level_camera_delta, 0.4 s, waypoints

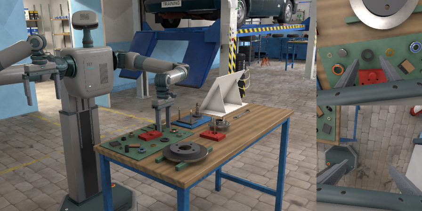R -532 324 1333, 0 100 0, -67 0 -75, 128. L 14 543 1522, 0 100 0, -67 0 -75, 64. Base. Camera 621, -1 27 96, 100 3 0

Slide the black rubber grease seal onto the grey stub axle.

R500500500500500500500 L504564506500500500500 B500500500
